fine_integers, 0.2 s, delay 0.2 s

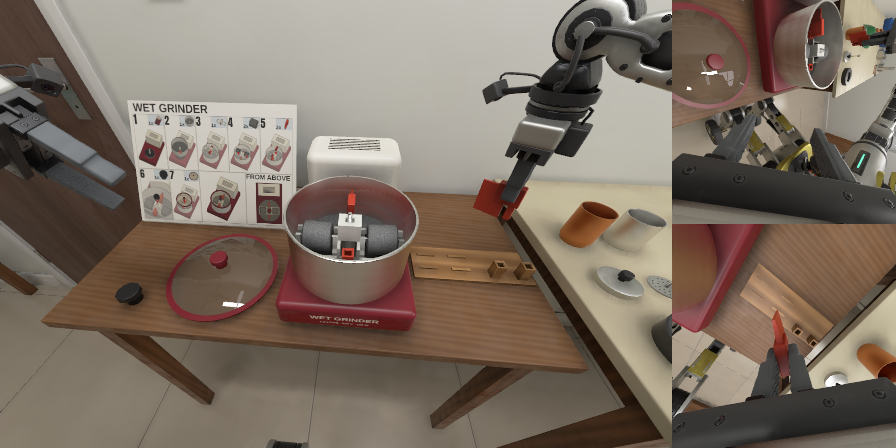R 478 -257 216, -2 -3 -100, 76 -65 0, 13. L 353 296 279, -3 -72 -69, -29 -66 69, 70. Base. Head 4 42. Camera 123 6 446, 74 5 -67, 7 -100 0
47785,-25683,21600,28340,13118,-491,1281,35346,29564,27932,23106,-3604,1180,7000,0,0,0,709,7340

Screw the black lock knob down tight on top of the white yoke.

45950,-16661,25509,21143,23045,-173,0,35850,35925,19731,27019,4869,-1084,7000,-2,3,-3,703,7339
